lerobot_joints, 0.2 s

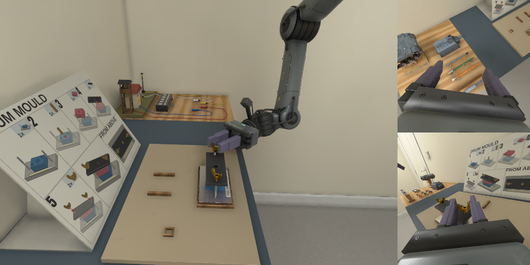R joints 22 55 -108 79 71 27 -113, 356 -267 108, 74 67 -1, 67 -74 -1, 31. L joints -38 43 38 127 -65 -12 -139, 358 389 248, 57 -35 -74, -64 -75 -14, 94. Torso joints 724. Base. Camera 396 308 432, 2 -89 -45, -100 -3 2
{"right_j1.pos": 21.5, "right_j2.pos": 54.9, "right_j3.pos": -108.2, "right_j4.pos": 78.6, "right_j5.pos": 71.5, "right_j6.pos": 26.9, "right_j7.pos": -113.4, "right_grip.pos": 33, "left_j1.pos": -37.8, "left_j2.pos": 43.0, "left_j3.pos": 38.3, "left_j4.pos": 126.7, "left_j5.pos": -65.4, "left_j6.pos": -12.4, "left_j7.pos": -138.6, "left_grip.pos": 100, "t1.pos": 723.5, "forward.pos": 0.0, "left.pos": 0.0, "turn_left.pos": 0.0}

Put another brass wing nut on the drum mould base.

{"right_j1.pos": 21.3, "right_j2.pos": 54.5, "right_j3.pos": -108.1, "right_j4.pos": 78.1, "right_j5.pos": 71.5, "right_j6.pos": 27.0, "right_j7.pos": -113.2, "right_grip.pos": 0, "left_j1.pos": -37.9, "left_j2.pos": 43.0, "left_j3.pos": 38.3, "left_j4.pos": 126.7, "left_j5.pos": -65.4, "left_j6.pos": -12.4, "left_j7.pos": -138.6, "left_grip.pos": 100, "t1.pos": 723.5, "forward.pos": 0.1, "left.pos": -0.1, "turn_left.pos": 0.0}
